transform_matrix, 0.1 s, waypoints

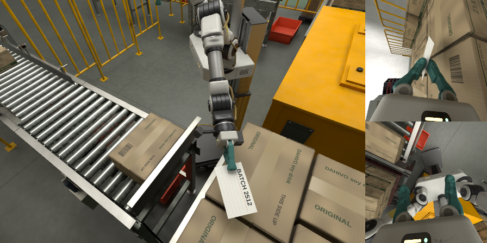R 338 52 1524, 0 0 -100, 0 -100 0, 72. L 246 777 1340, 13 96 -25, 2 -25 -97, 0. Camera 397 994 1836, -9 -63 -77, -98 19 -5
right matrix: 1.000 -0.001 -0.003 0.338 -0.001 -1.000 0.000 0.052 -0.003 0.000 -1.000 1.524; gripper: 0.072
left matrix: 0.991 0.023 0.130 0.246 -0.120 -0.255 0.960 0.777 0.056 -0.967 -0.250 1.340; gripper: 0.000

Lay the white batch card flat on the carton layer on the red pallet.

right matrix: 1.000 -0.001 -0.002 0.338 -0.001 -1.000 0.000 0.050 -0.002 0.000 -1.000 1.523
left matrix: 0.998 0.037 0.060 0.192 -0.048 -0.270 0.962 0.803 0.052 -0.962 -0.267 1.339
